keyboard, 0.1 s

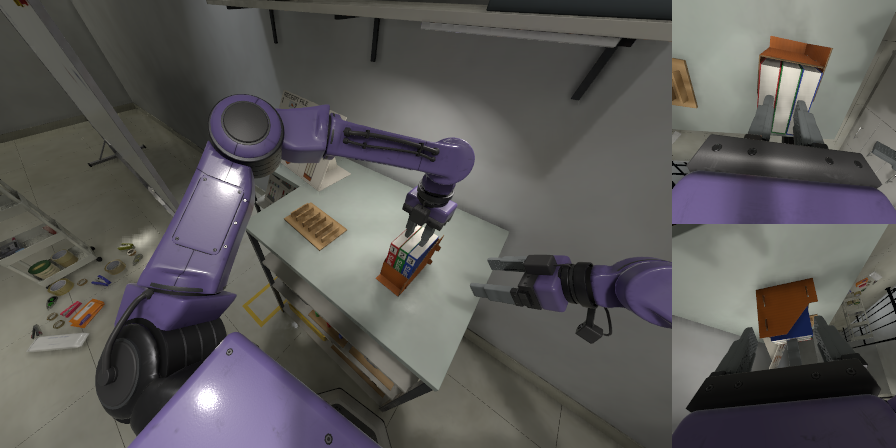R 321 423 243, -49 71 51, -72 -1 -69, 80. L 203 429 360, 1 100 0, 69 -1 -72, 30. Base. Camera 1395, 0 73 68, 100 0 0

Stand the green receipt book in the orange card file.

L> a1 r10 z22
